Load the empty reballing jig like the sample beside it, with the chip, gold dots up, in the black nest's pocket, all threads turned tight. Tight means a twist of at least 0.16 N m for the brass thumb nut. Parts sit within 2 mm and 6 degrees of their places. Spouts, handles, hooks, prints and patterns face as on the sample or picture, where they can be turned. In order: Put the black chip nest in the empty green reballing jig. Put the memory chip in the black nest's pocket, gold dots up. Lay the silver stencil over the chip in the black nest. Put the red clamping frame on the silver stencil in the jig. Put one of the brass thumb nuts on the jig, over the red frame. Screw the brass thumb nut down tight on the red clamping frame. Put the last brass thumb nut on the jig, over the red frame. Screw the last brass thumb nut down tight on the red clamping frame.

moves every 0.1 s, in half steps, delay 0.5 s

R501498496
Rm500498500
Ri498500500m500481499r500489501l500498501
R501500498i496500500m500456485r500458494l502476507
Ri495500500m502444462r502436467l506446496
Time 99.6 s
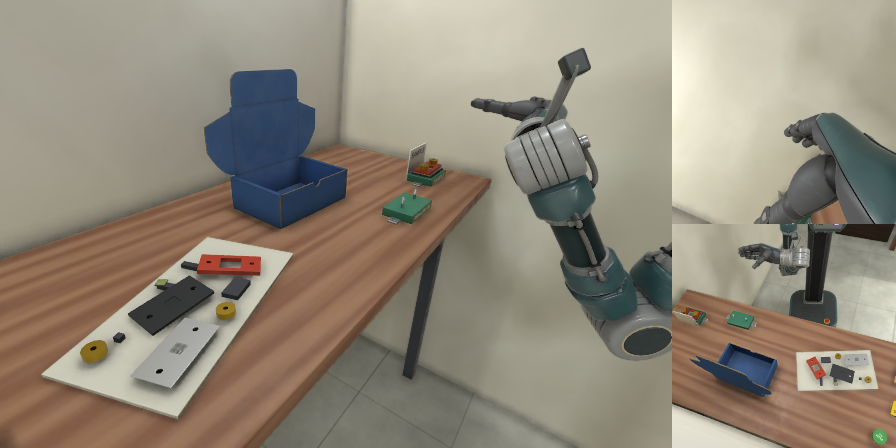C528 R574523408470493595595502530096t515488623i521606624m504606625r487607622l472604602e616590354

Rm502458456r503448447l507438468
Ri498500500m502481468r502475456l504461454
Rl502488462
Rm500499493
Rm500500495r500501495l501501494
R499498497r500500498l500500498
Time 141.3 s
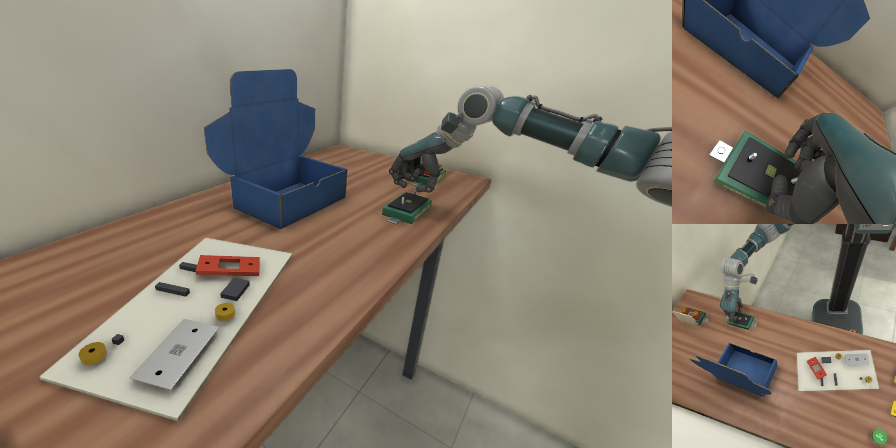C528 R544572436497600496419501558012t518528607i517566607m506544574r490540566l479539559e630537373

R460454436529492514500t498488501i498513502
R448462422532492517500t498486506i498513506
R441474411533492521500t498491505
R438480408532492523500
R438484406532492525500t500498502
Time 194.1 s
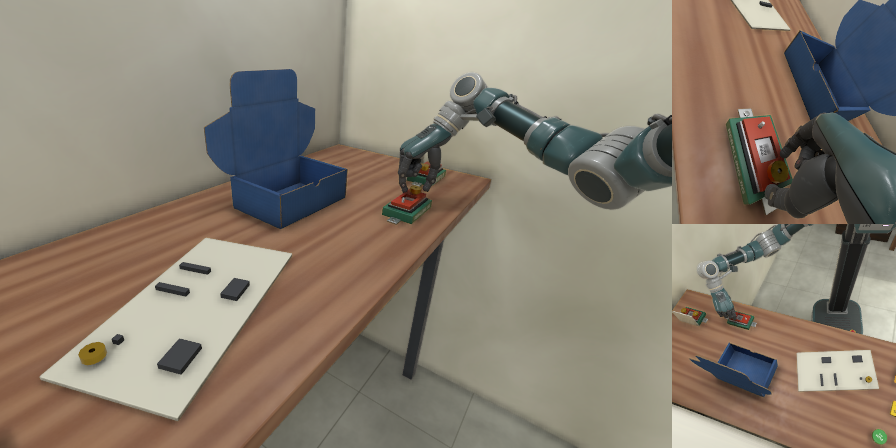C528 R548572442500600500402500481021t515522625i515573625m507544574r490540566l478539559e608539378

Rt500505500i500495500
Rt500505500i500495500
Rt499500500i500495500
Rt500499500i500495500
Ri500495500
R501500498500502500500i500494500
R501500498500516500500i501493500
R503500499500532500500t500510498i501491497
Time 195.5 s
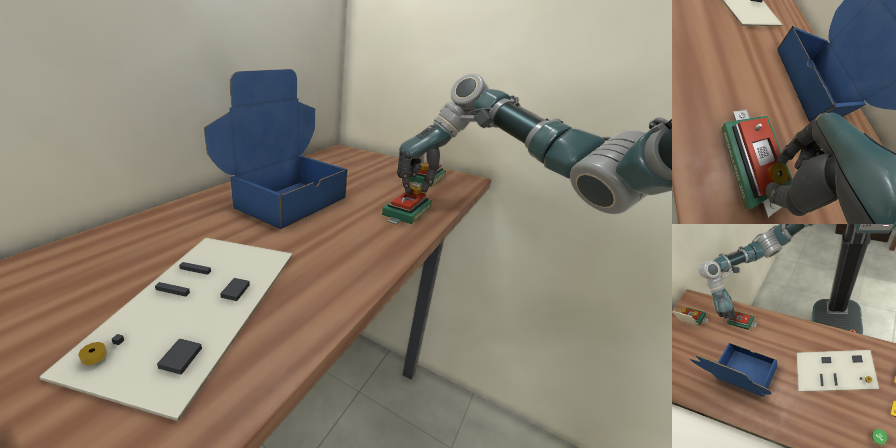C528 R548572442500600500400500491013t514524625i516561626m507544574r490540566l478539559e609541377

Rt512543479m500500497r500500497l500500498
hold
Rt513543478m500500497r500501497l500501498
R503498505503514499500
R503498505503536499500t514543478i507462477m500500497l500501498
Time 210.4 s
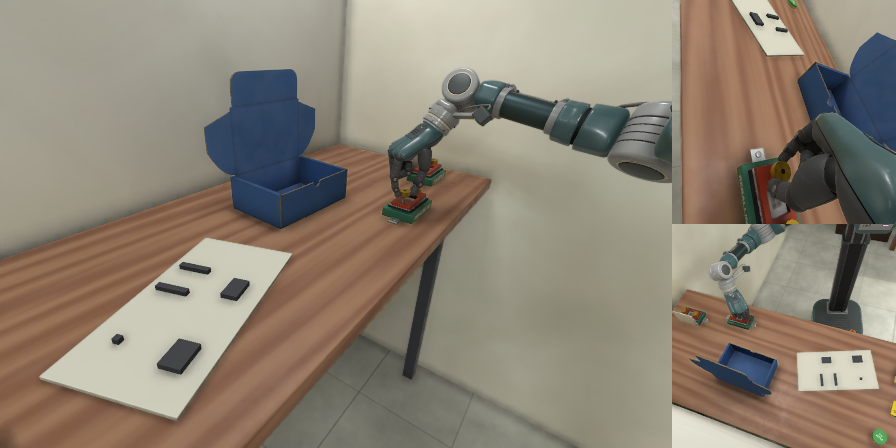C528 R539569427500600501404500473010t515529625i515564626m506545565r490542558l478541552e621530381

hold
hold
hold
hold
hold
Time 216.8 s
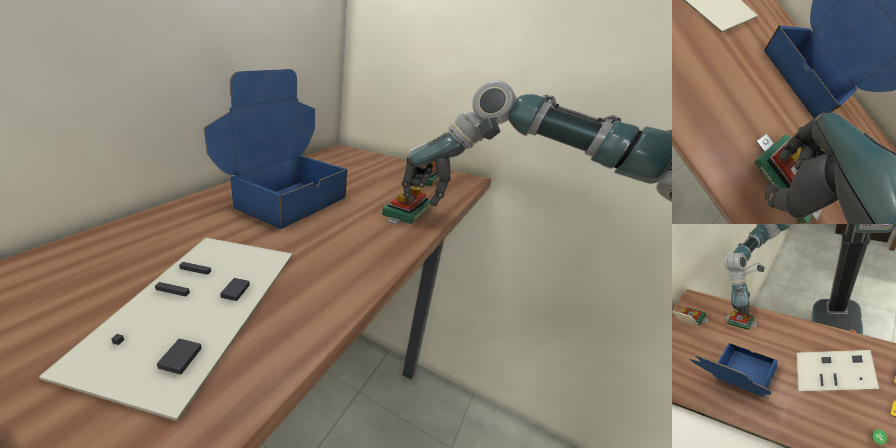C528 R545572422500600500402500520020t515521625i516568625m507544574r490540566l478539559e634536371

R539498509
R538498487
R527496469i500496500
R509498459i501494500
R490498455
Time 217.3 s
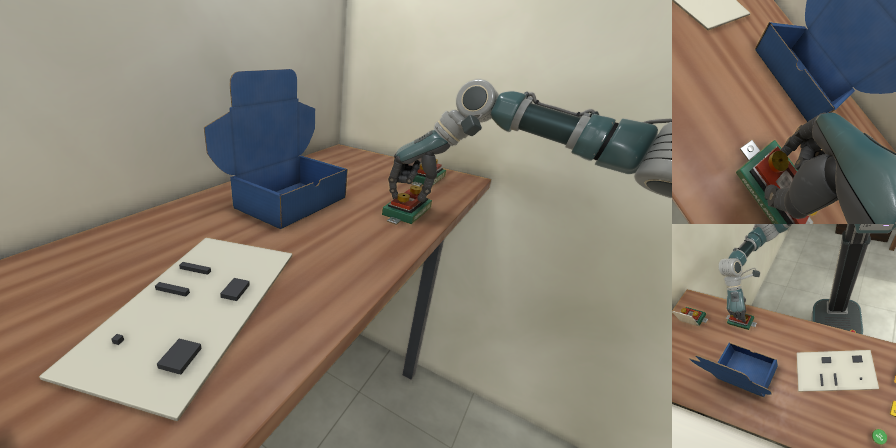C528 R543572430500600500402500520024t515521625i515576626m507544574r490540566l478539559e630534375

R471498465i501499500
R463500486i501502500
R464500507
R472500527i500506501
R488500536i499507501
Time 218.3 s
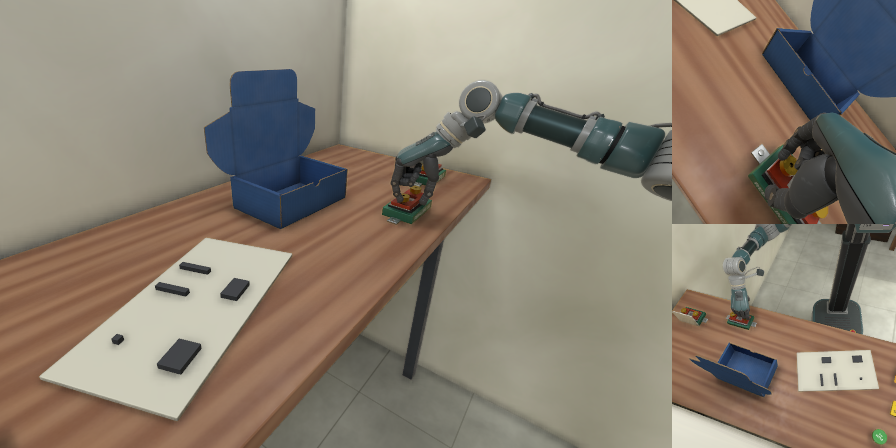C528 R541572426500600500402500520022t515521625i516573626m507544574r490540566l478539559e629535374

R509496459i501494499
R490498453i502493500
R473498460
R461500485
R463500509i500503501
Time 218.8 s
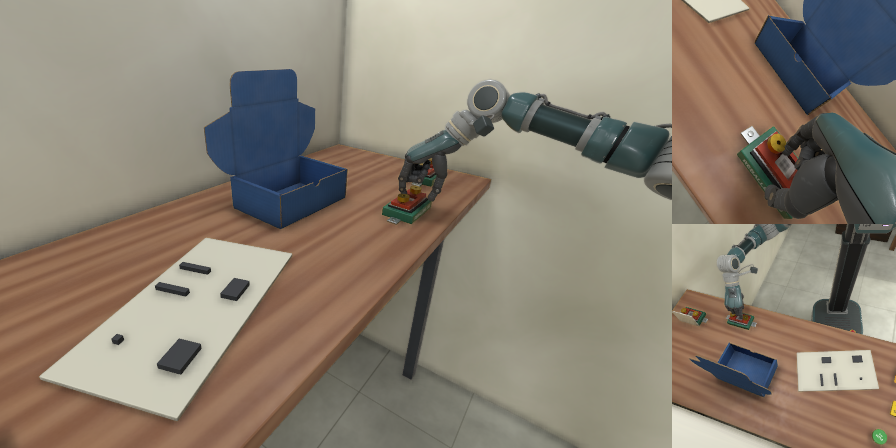C528 R549572429499600500402499521024t515521625i513577625m507544574r490540566l478539559e633536372

R474500527i500504500
R486500529e480482523
R497500522i498504500
Ri498501500
hold
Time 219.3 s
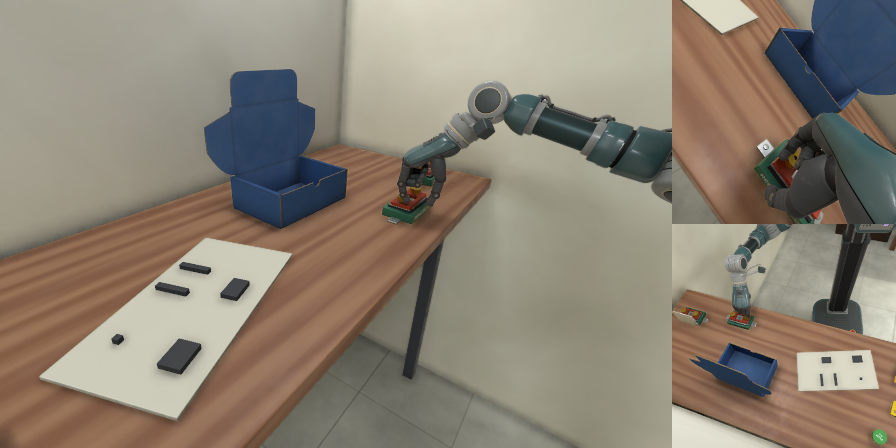C528 R543572423500600500402500520020t515521625i516568625m507544574r490540566l478539559e632536372

Ri499499500
Ri500498500
R510498508i500497500
R521498520i500496500
R533498515
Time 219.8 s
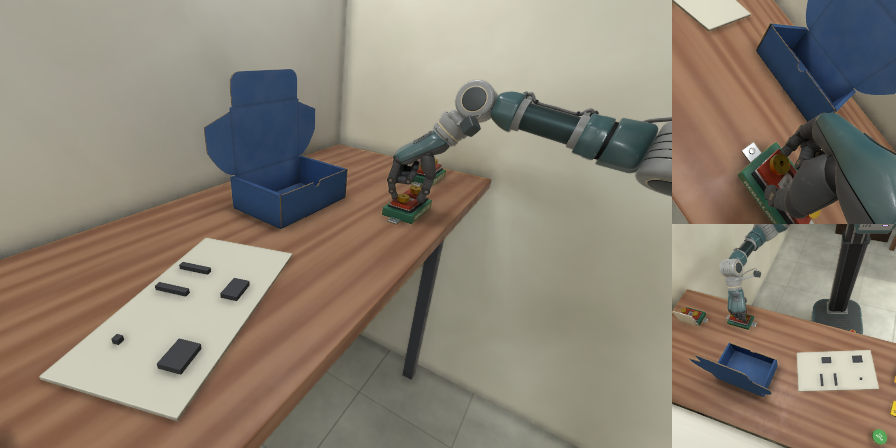C528 R541572428500600500402500520023t515521625i515575625m507544574r490540566l478539559e630534375

R538498500i501494500
R535498478i501494499
R522498465i502493499
R511498468
hold
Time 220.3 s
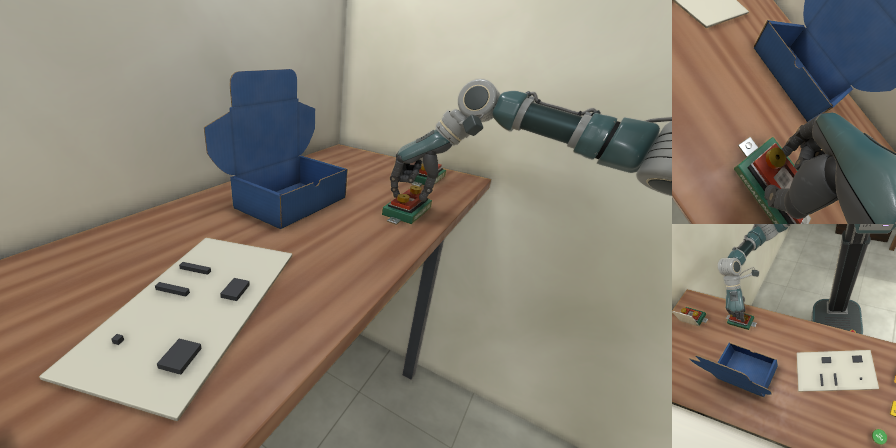C528 R544572431499600500402500521024t515521625i514576626m507544574r490540566l478539559e630534375

Ri500501500
Ri500503501
hold
hold
R489500484i499503500
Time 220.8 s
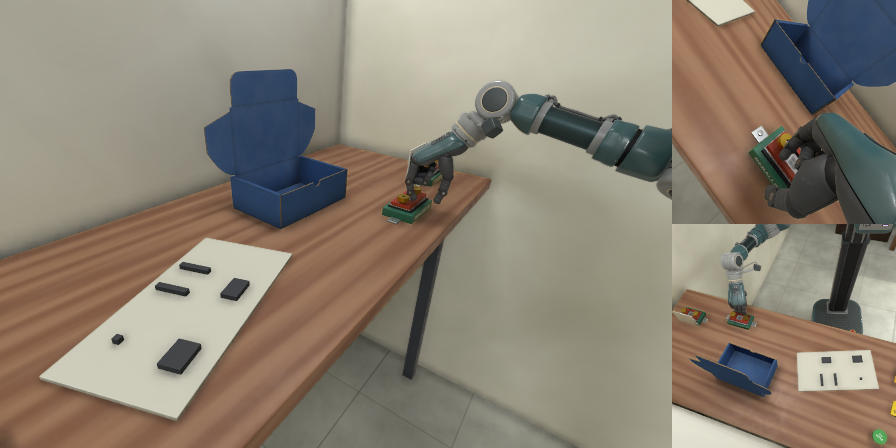C528 R549571426500600500402500521020t515521625i516569625m507544574r490540566l478539559e635536371

R477500475i499503500
R465500480i499505500
R461498496
R467498518i499508501
R477498532i498508501
R482498530
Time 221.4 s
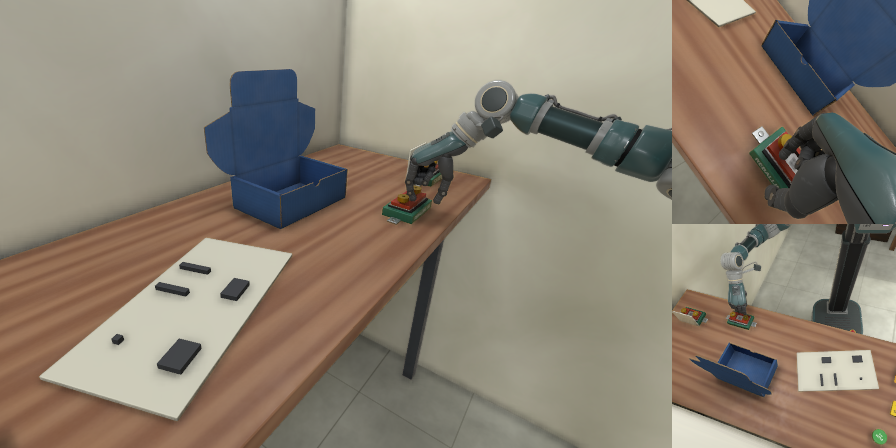C528 R549572425500600500402500521020t515521625i516570625m507544574r490540566l478539559e635536371

R483498513
R487498500i500498500
Ri501496500
hold
hold
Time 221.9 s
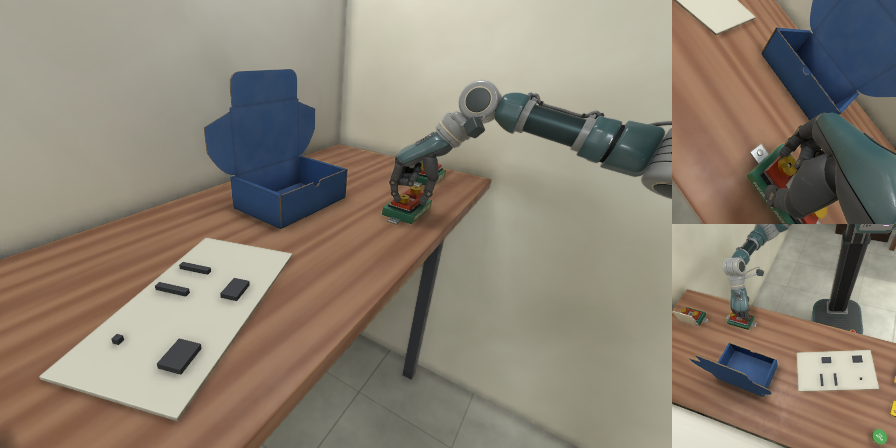C528 R541572427500600500402500520024t515521625i515576626m507544574r490540566l478539559e629534375

hold
R501500498501458498500
R501500496499414497500
R498498499498396499500
R499498497497400501500
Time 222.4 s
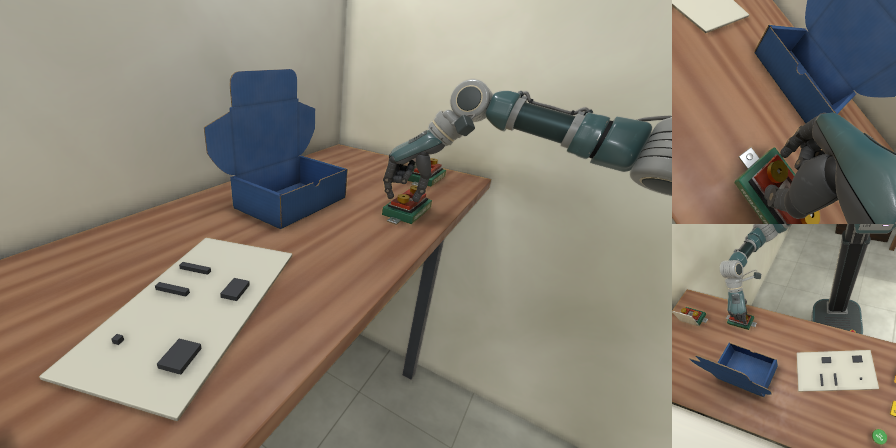C528 R539572428500600500402500521022t515521625i515573626m507544574r490540566l478539559e628534376

R499496497499422502500
R501494496499458502500
R504498495500486500500
hold
R501498496
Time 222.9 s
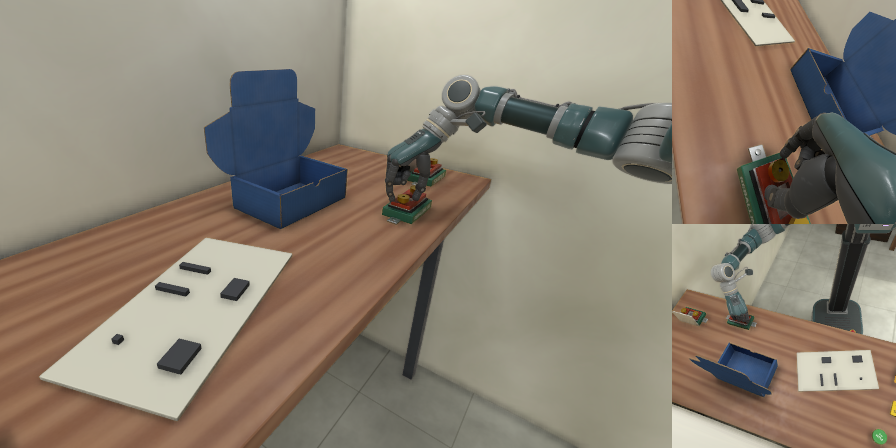C528 R539572428501600500405501468022t515521625i515573626m507544574r490540566l478539559e616528383

Rt500503500i500495500
R499500496t500505500i500493500
R501502496t500505500i500493500
R501502496t500505500i500493500
Rt500505500i501493500
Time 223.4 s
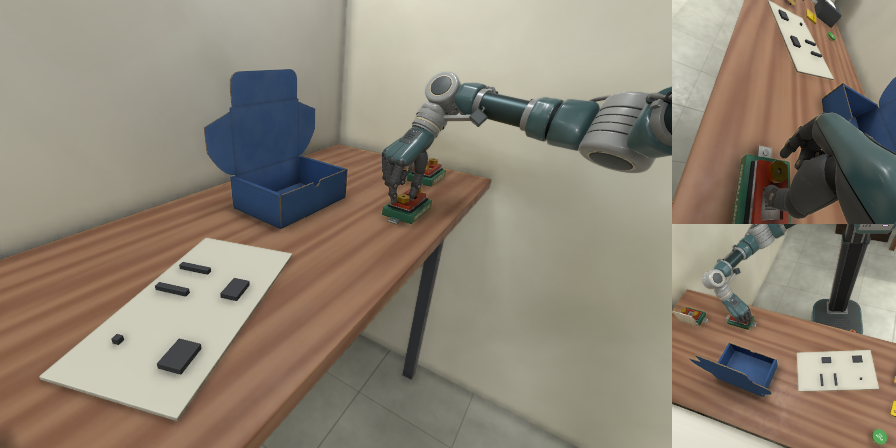C528 R539572428500600500418500443022t515521625i515573626m507544574r490540566l478539559e611527384

Rt500502500i501493500
Rt500508498i501491497
Rt502524492i504475490m500500498r500501498l501501498
R503500497500504500500t504539482i507463479m500500497r500500497
R503498497500516500500t505543478i509460475l501501497
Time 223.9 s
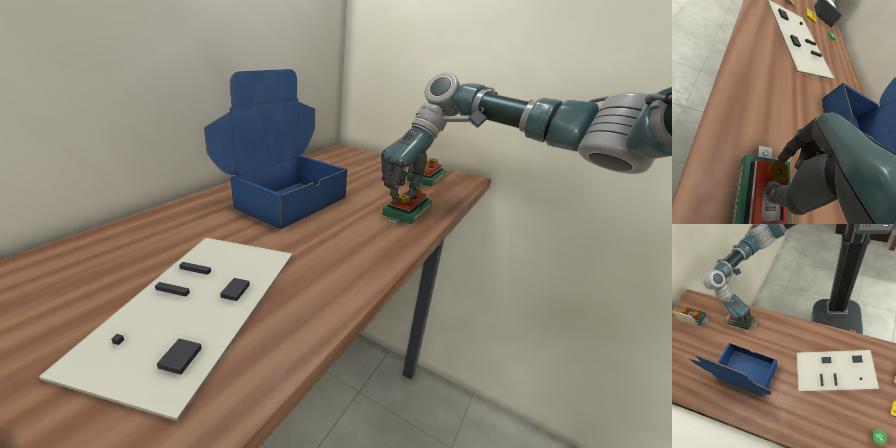C528 R538572428500600500418500443013t515526625i515564626m507544574r490540566l478539559e610528384

R503498497502532501500t505543478i508459475m500500497r500500497
R503498497502540501500m500500497r500500497l500500498
R501498498502542501500t508542478m500500497r500500497l500500498
R501498498500542500500m500500497r500500497l500500498
R501498498502540501500
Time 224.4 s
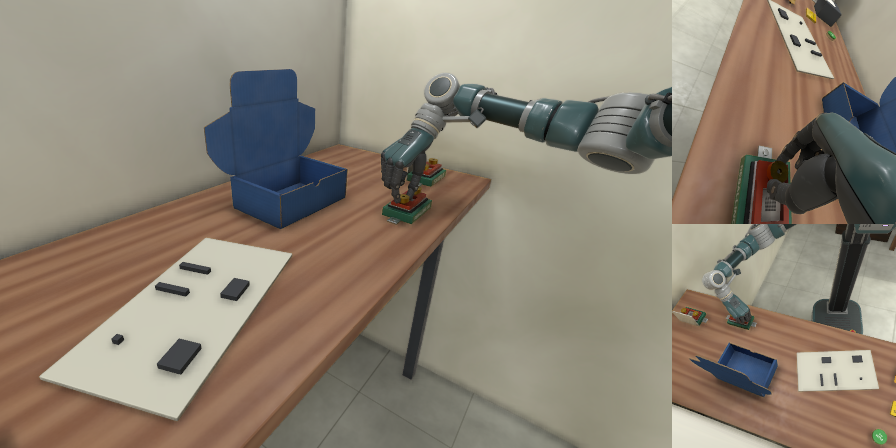C528 R538573428500600500417500445009t515529624i516561626m507544572r490540564l479540558e612528384

R501498498502526501500m500500497r500501497l500501498
hold
Rt512541479i508459475m500500497l500501498
Rr499501498l500501498
hold
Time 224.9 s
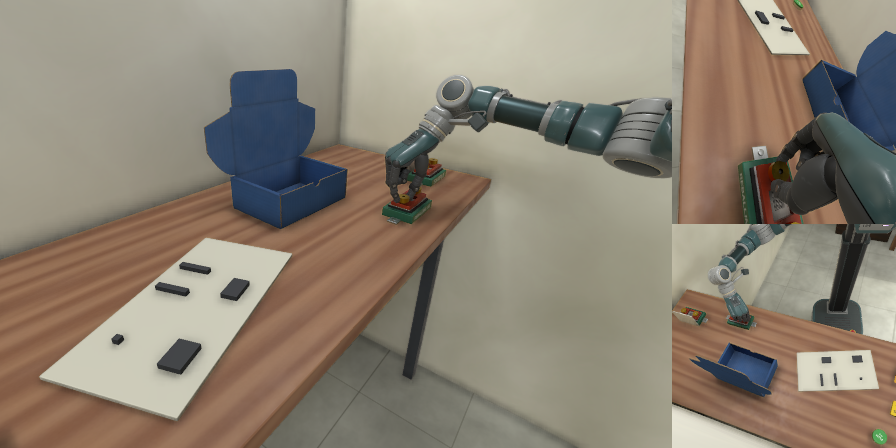C528 R538573428500600499403500476008t511530624i517561626m507544568r490540560l479540554e621529381

R501498498500512500500t512542478m500501498
R501498498500536500500r500502499
R501498498502540501500
R501498498502526501500
hold
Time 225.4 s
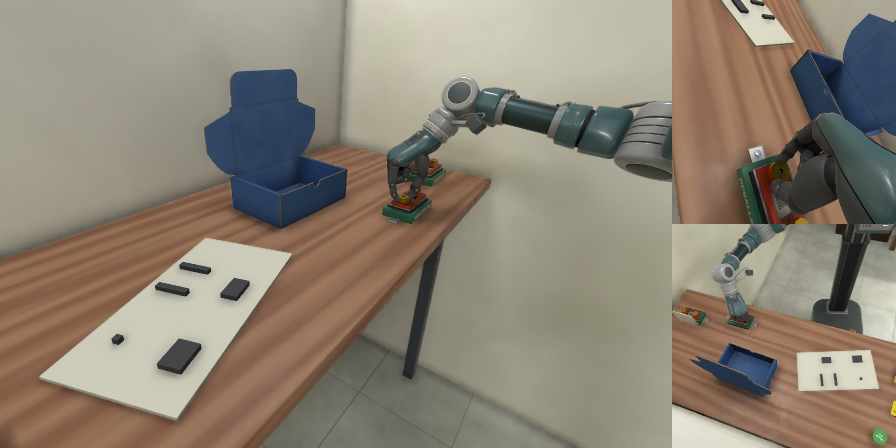C528 R538572428500600500401500484008t512529624i516561625m507544564r490541557l478542551e623529380

hold
hold
R501498498501534498500
R501498498501564498500
R501498496502554501500t512543478i509460477
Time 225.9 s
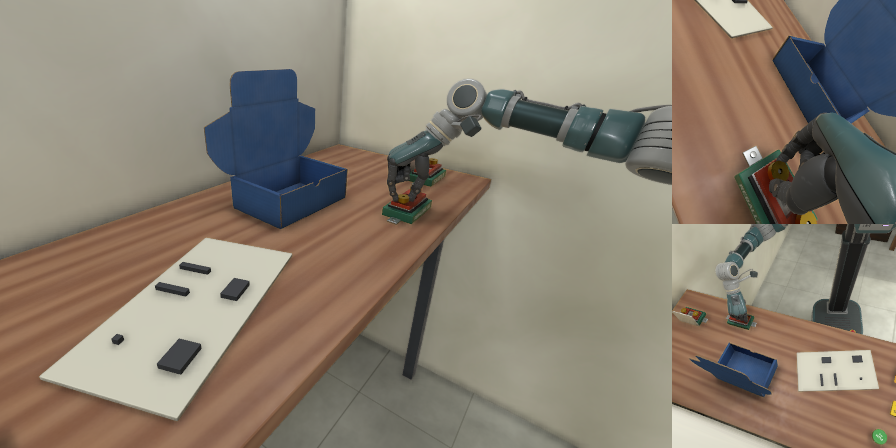C528 R538572428499600500400499504008t513529624i516561625m507545562r490543556l478542551e626530379

R501498498502524501500
hold
hold
hold
R501498496500536500500
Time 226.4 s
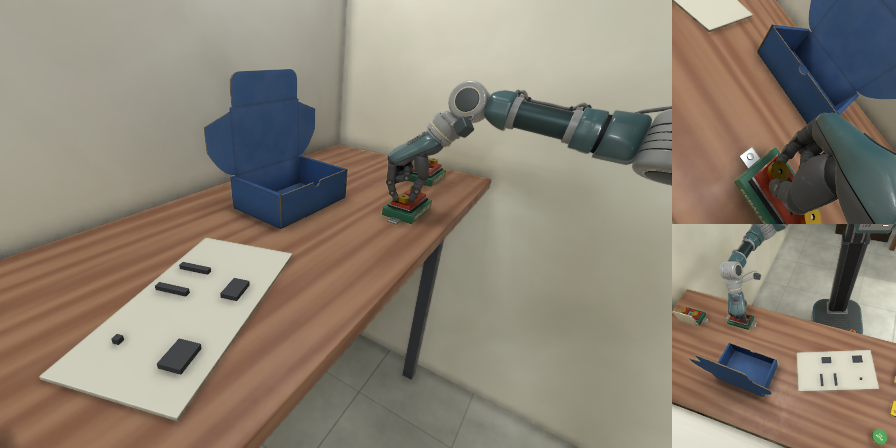C528 R538573428500600499405500531008t512529624i516561625m507545562r490543556l478542551e630531376

R501496496502566501500
R499496496502556501500
R499496497
hold
hold
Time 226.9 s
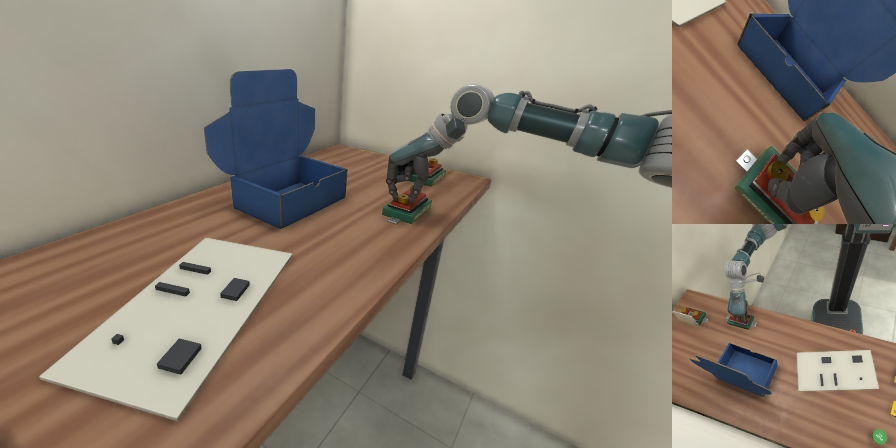C528 R538573428500600500406500535009t515529624i515561625m507545562r490543556l478542551e630531376

hold
R501496498500524500500t514543477
R501496498502544501500
R499496497502538501500
hold
hold
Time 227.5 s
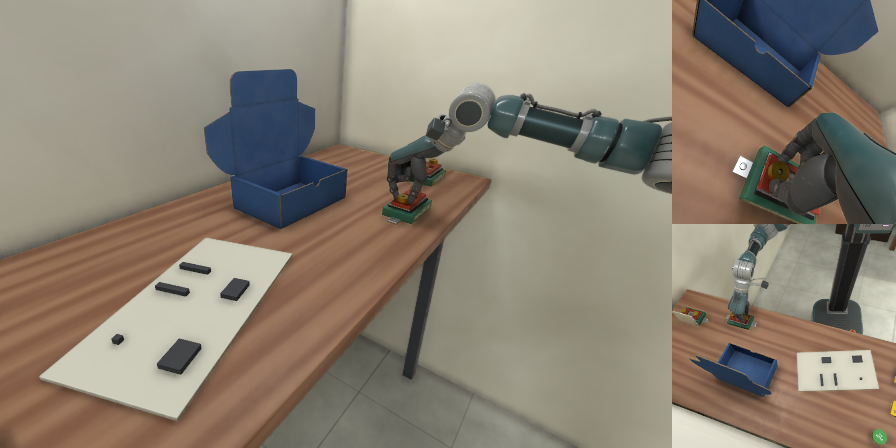C528 R538573428500600500421500562008t513529624i515561625m507545562r490543556l478542551e631533375

R501496498500502500500
hold
R501496498500510500500
R499496497500528500500
R499496497501532498500
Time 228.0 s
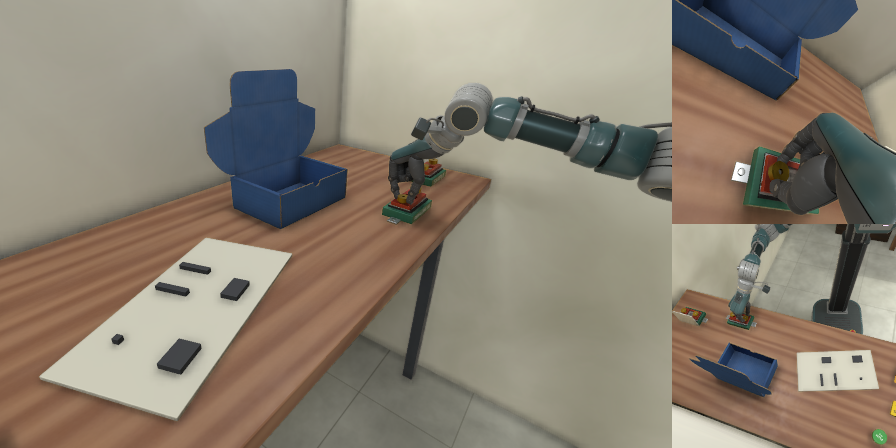C528 R539573428500600500436500577008t512529624i515561625m507545562r490543556l478542551e629536374

Rt516543477
hold
R501494498502502501500
hold
Rt518543476i510461477
hold
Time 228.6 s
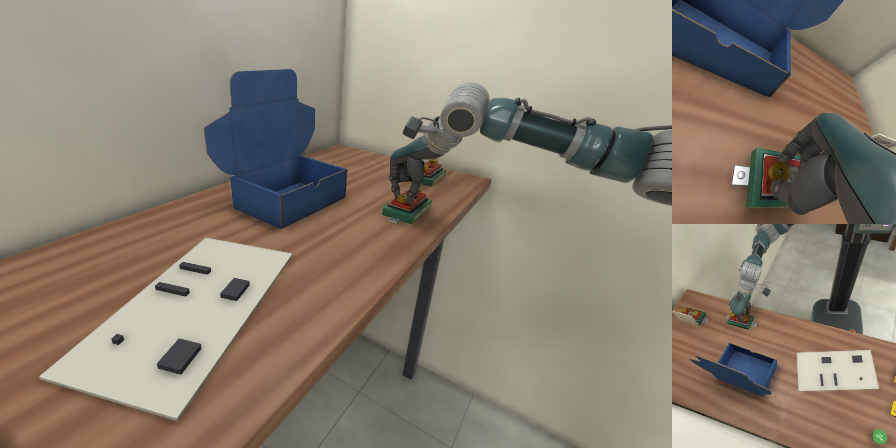C528 R538573428500600500448500585008t511529624i516561625m507545562r490543556l478542551e627537374

R497496497500504500500
R497496495500512500500t512543477i510461478
R497494495499522502500
R497494497499518502500
Rt509542477i510460477
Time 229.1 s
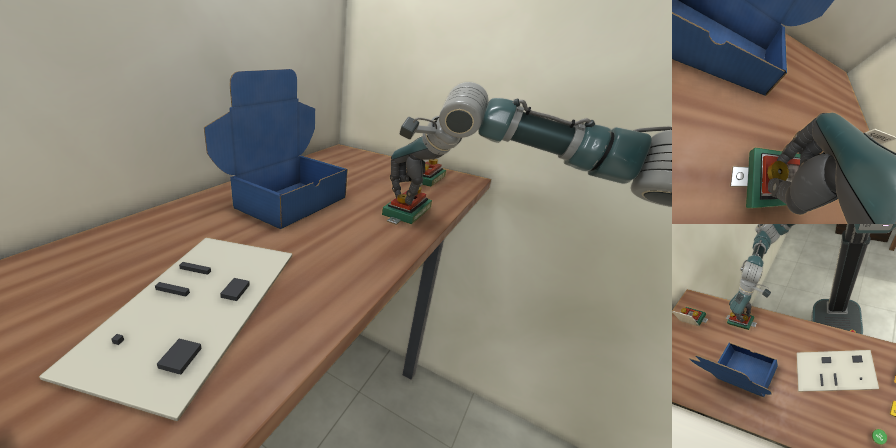C528 R539573428500600500449500586009t516529624i515561625m507545562r490543556l478542551e627537374

hold
hold
R496494494500518500500t508542478
R494494494502532501500
R493494496502528501500
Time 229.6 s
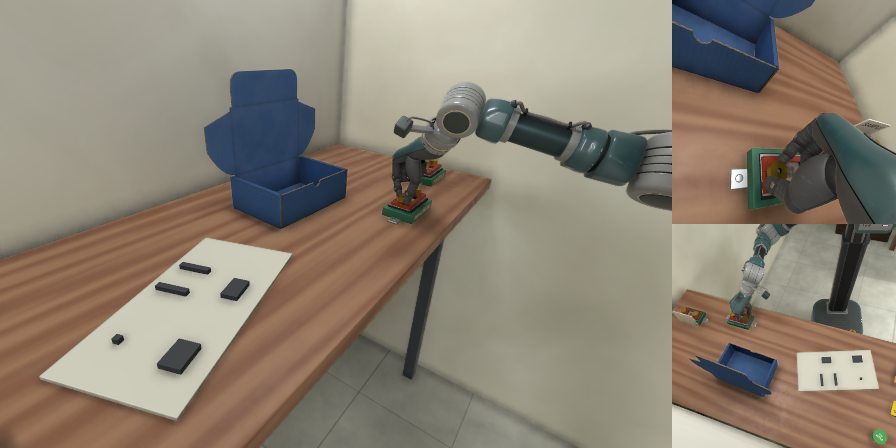C528 R539573429500600500458500591008t520529624i515561625m507545562r490543556l478542551e626539374

hold
hold
R495494496500512500500
R493494496500522500500
R493494496500520500500
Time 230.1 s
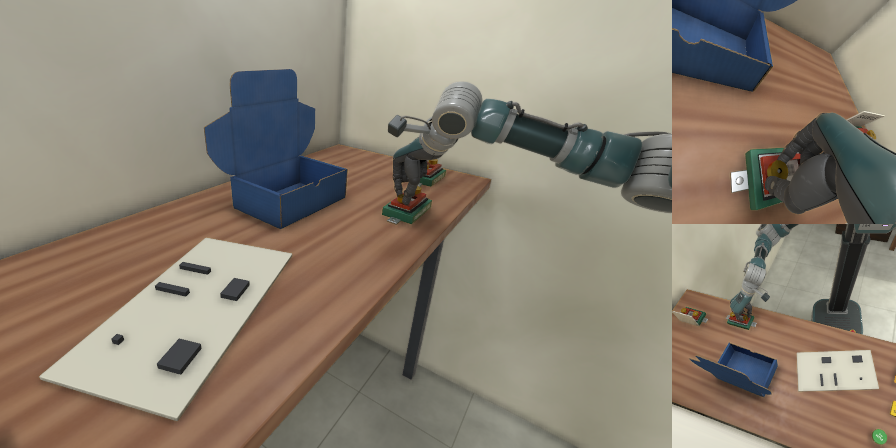C528 R539573428500600500471500596008t518530624i515561625m507545562r490543556l478542551e623540374

hold
hold
R497494497t509532487i507467485
R499494496t504512497i502488497
R501494496t500499500i500501500
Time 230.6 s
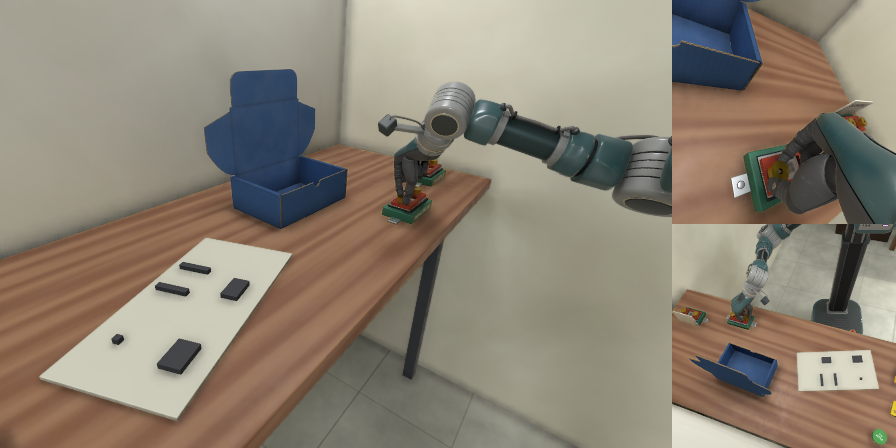C528 R539573428501600500482500598008t515530624i515562626m507545562r490543556l478542551e620541374

hold
R501496496t501499499i500501499
Rt501498499i500501499
Rt501495500i500504500m500500502r500499501l500499501
Rt501492500i500510499m500497504r500499502
Rt500494501i500508500m499500507r500498506l501498505
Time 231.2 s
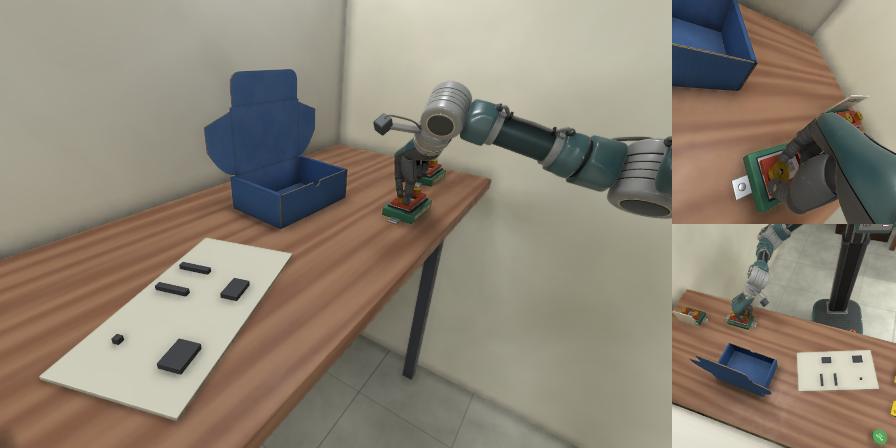C528 R539573428500600500483500599011t514528624i515564626m507545562r490543556l478542551e620541374

Rt500497501i500504500m499501507r500499504l501499504
Rm500500506r500498507l501499506
Rt500501500m500499505r500499505
Rl500499504
R501498496500476500500r500500502l500500502
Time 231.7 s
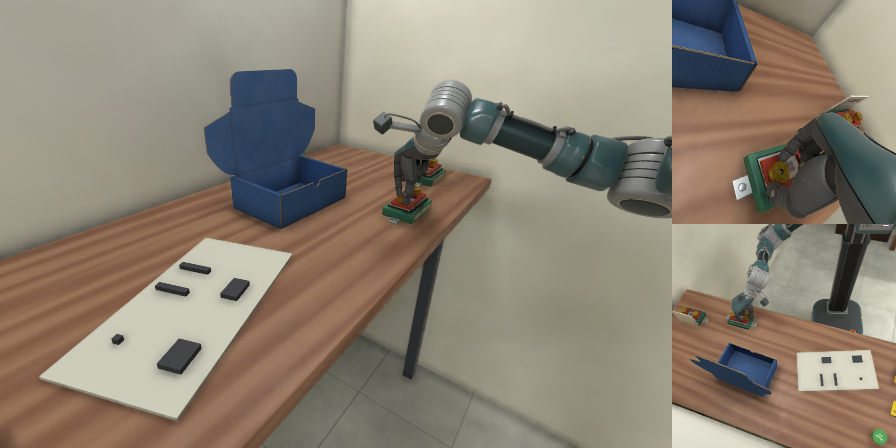C528 R539572428500600500484500599020t515522624i515571625m507543565r490542557l478541552e620541374

R501500496498434499500l500500501
R505498497498402499500
R504498499497392501500
R503496499499394502500m500501501
R501498498499396502500
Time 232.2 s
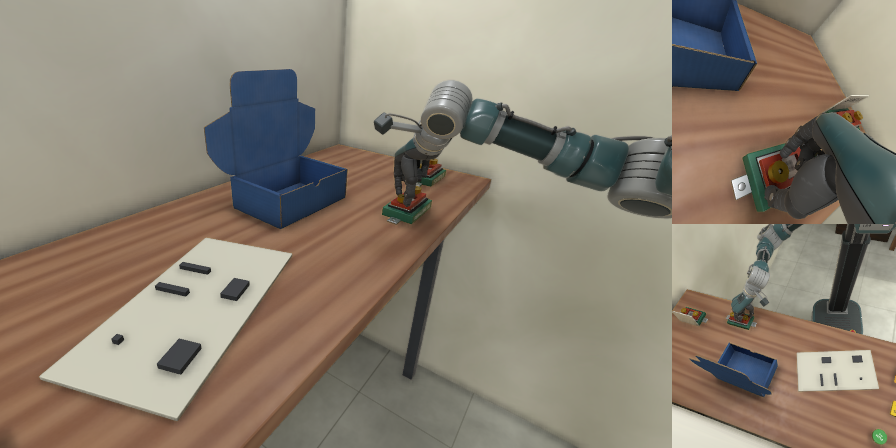C528 R539573428500600500483500599022t515521624i515573626m506543573r490540565l479539559e621541374

R501498498499398502500e487470521
R501498498497398501500
R499496497497398501500
R499496497499426502500
R501496496499466502500
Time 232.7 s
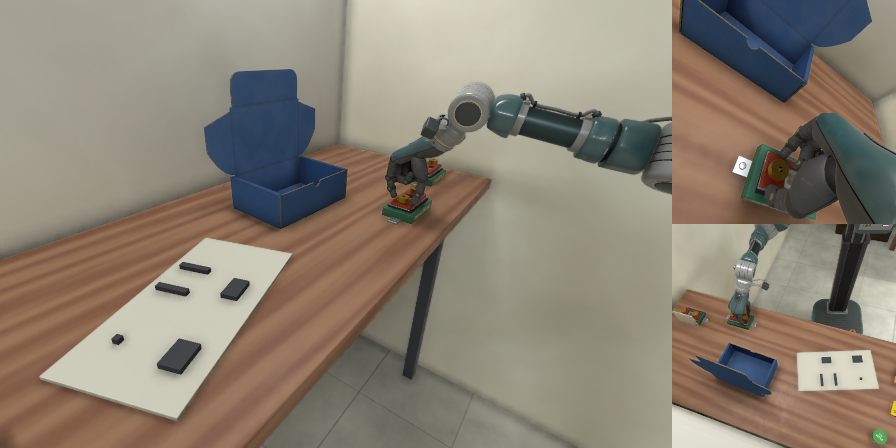C528 R539572428501600500416501554022t515521624i515573626m506543574r490540566l479539560e631530376

R504498495
hold
hold
R499502496t500504500i500495500
R497502495t500505500i500494500
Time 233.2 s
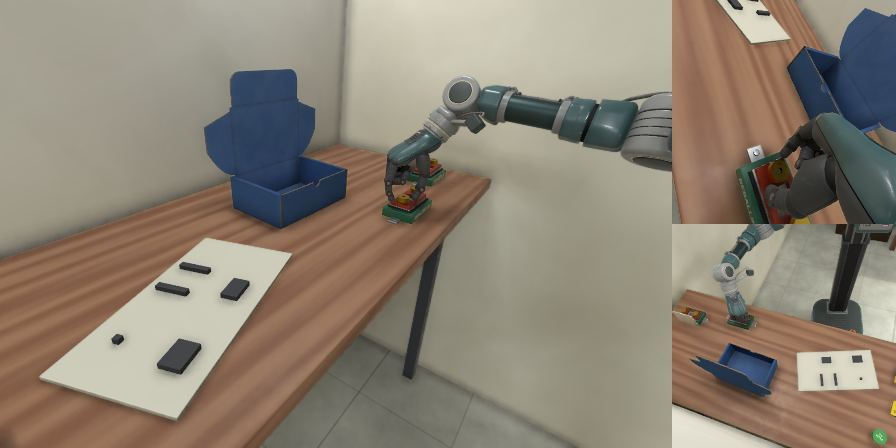C528 R538572428500600500402500481022t515521624i515573626m506544574r490540566l479539560e623526382

R499502496i500494500
Rt500504500i500494500
Rt500504500i500494500
Rt500504500i500494500
Rt500499500i501493500
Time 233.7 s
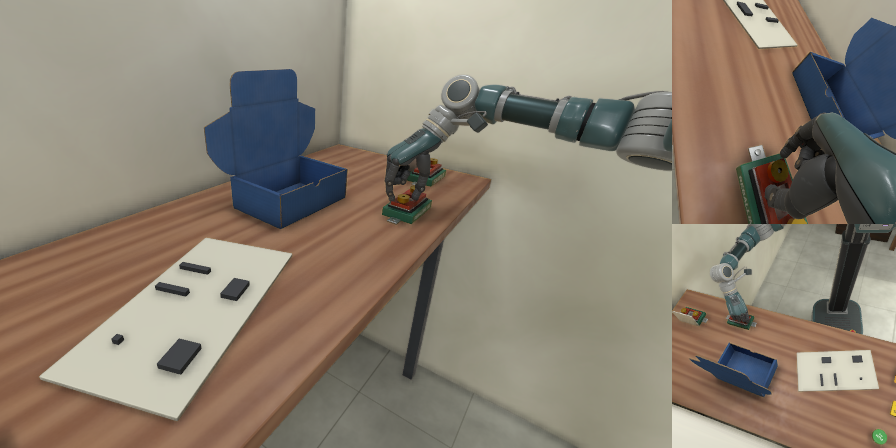C528 R538572428500600500402500481020t515523624i515571626m506544574r490540566l479539560e623526382

R501498498500502500500t500501499i500497499
R501500498500516500500t501518495i503482494m500500498r500500499l500500499
R503500499502532501500t504535486i506468484m500500497r500500497l501500497
R503498497502540501500t506545478i509460476
R503498499502540501500i508461476m500500497r500500497
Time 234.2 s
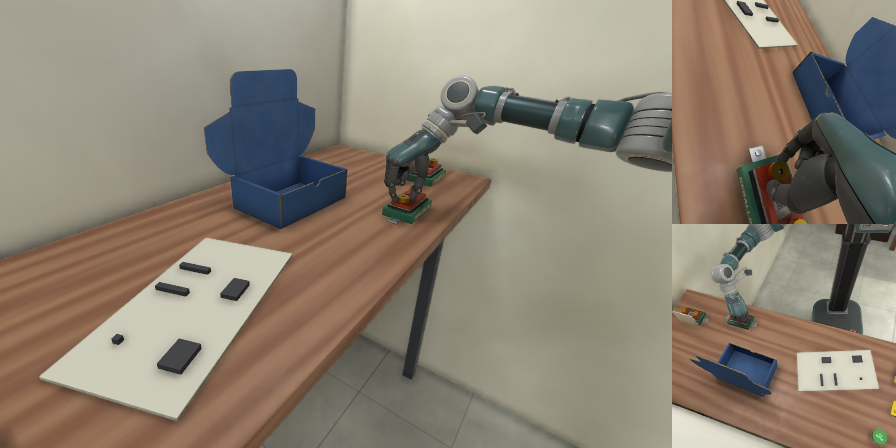C528 R538572428500600500402500481012t515527625i515564626m506544574r490540566l479539560e623526382

R501498498501526498500i508460476m500500497r500500497l501500498
R500498500501512498500t511543478m500500497l500500498
Rt513543478m500500497r500500497l500500498
Rm500500497r500500497l500500498
R502498501502500501500
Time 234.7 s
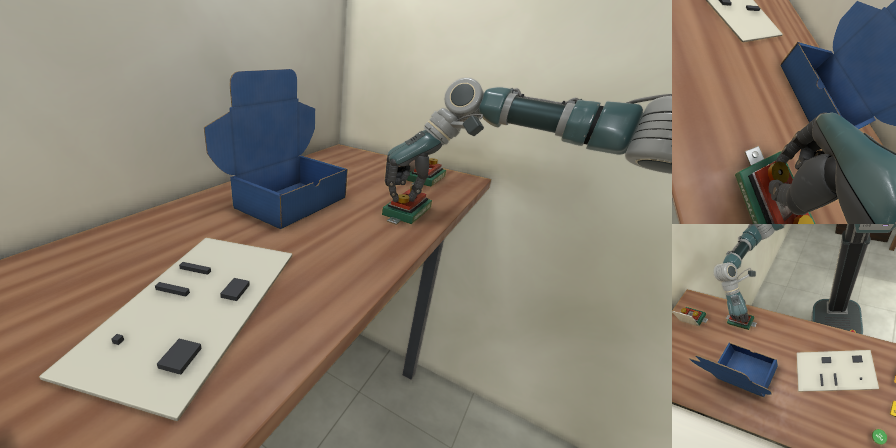C528 R538573428500600500400500501008t511529624i516560625m506544572r490540563l479539557e628527379

Rt514543478m500500497r500501498l500501498
hold
R502498501500512500500
R500498500502534501500t514543478m500501498r499501499l500501499
R500496500502542501500
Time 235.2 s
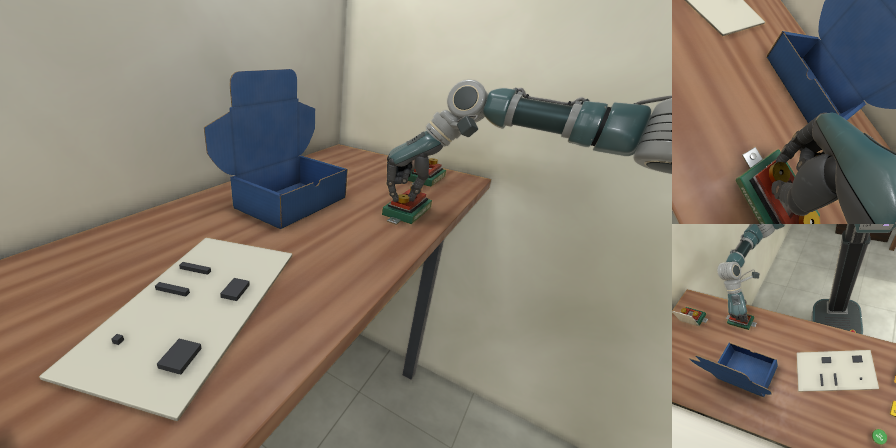C528 R538573428500600499400500510008t510529624i517560625m506544568r490540560l479539554e628527379

hold
Rt519543478i507461477m500500499r500501499l500501499
R502496501
hold
Rt517534487i504469485r500501499
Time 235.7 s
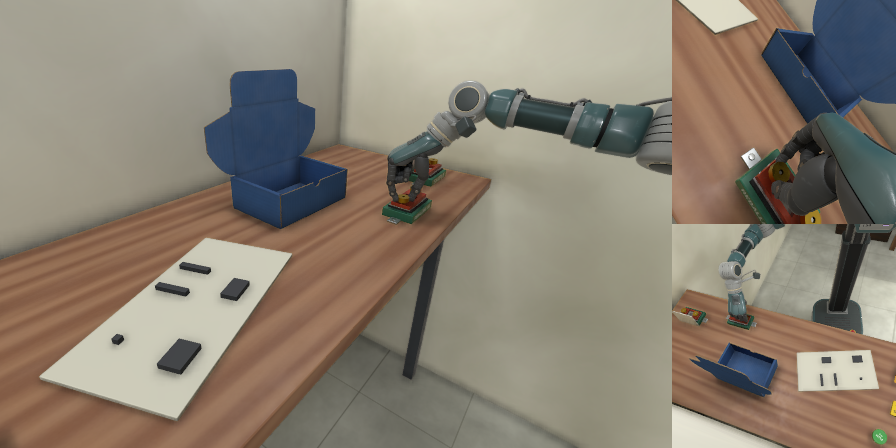C528 R538573428500600500403500523008t508529624i517560625m506545564r490541557l478541552e630528378

Rt506512497i501489496r499500500
Rt500499500i500501500r500499500
Rt500499500r500499501
Rt500499500i499502500
Rt501498500i500502500
Rt502495500i499505500m500500502r500500501l500499501
Rt505491500i499511499m500499506r500500502l501498503
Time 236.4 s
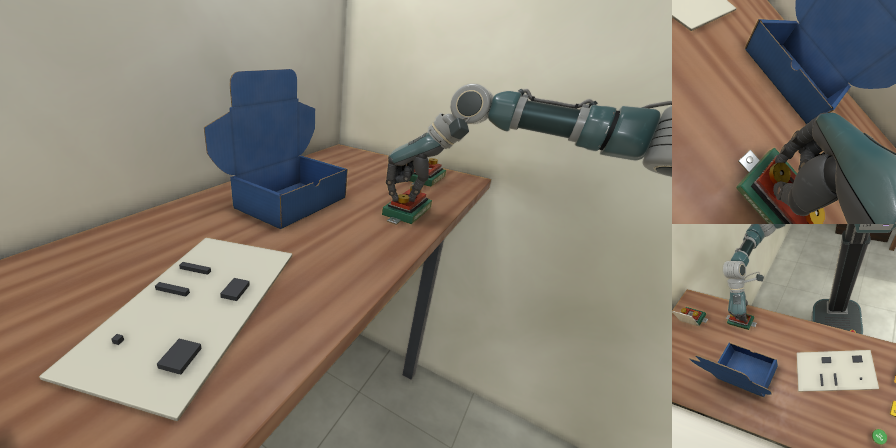C528 R538573428499600500404499529010t506528623i518561625m506545563r490542556l478542551e631528378

Rt506488500i498517499m500498507r500499506l501498506
Rt505491501i498512500m500499508r500499504l500499504
Rt504495500m500500506
Rt502499500r500500502l500500502
R501496498
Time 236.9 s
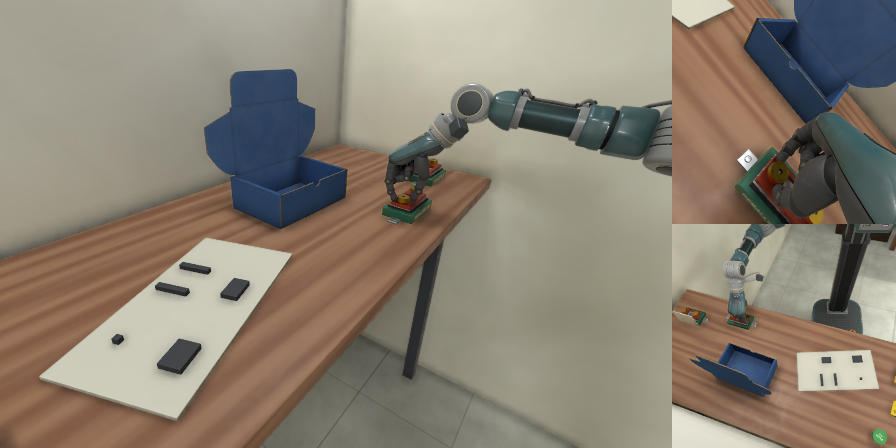C528 R538572428499600500405500530019t508522624i517568626m506545565r490541558l478541552e631528378

R501480498m500500501r500500502
R501462496502502501500r500500502l501500502
R504448495507508504500t501500501r500500502
R506446494511514510500r500500502
R509452492518520516500l500499501
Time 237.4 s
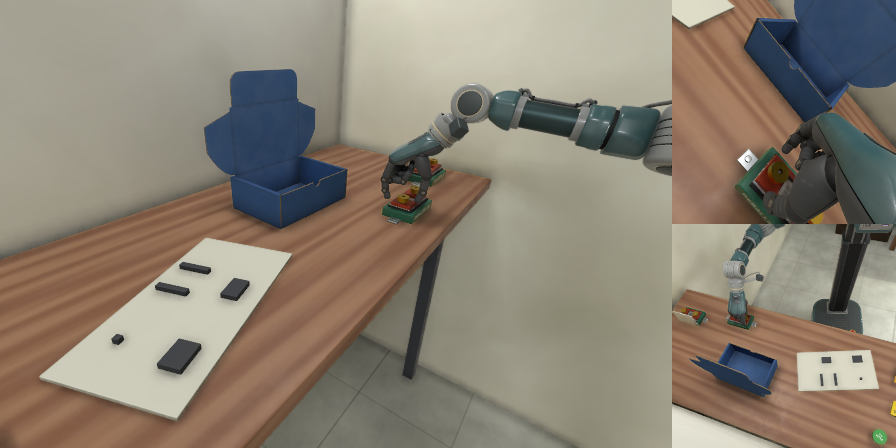C528 R538572428500600500405500530032t514514624i515580626m506544574r490540563l478540557e631528378

R509462490523524520500
R510468489524526523500
R510470489524524523500
R510470489524524523500
R508472490522524522500
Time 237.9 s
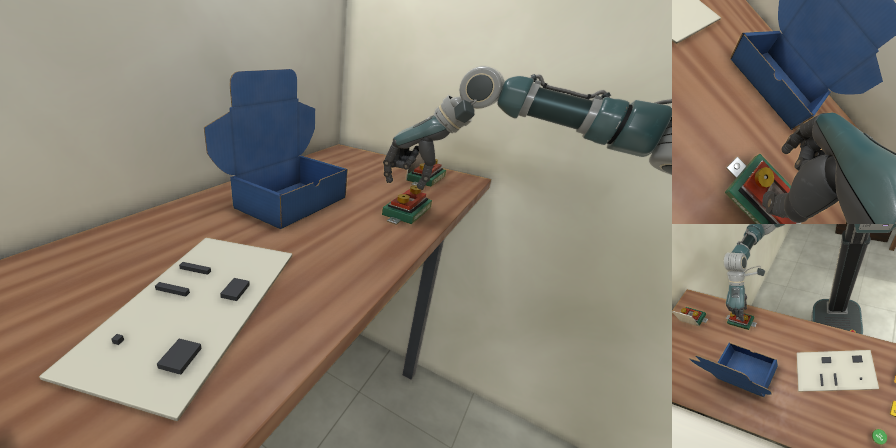C528 R539561428494600508408491538032t515514625i515580626m506544574r490540566l479539559e635529375

R508472490522526522500
R508472490524526523500
R506472489525526521500
R506472489525524521500
R506472489525524521500
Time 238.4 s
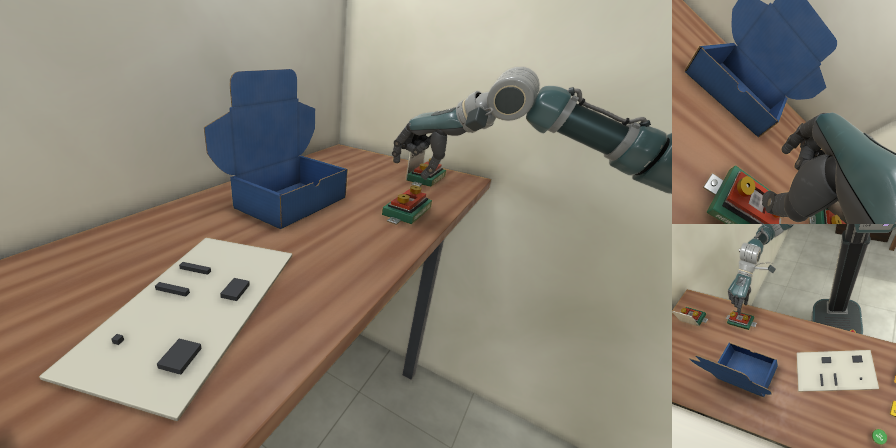C528 R541554426479593530422465552032t515514625i515580626m506544574r490540566l478539560e640543362

R506476489523524520500
R504484493515516513500
R501492496
hold
hold
